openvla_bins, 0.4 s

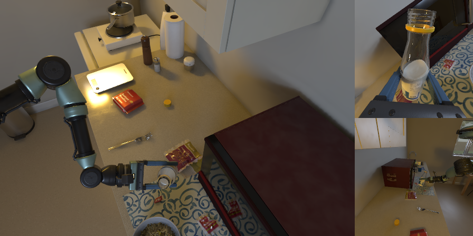R -14 180 717, 95 6 32, -5 100 -4, 56. Camera 833, -1 -62 -78

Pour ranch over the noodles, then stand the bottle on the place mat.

120 165 101 154 141 141 143
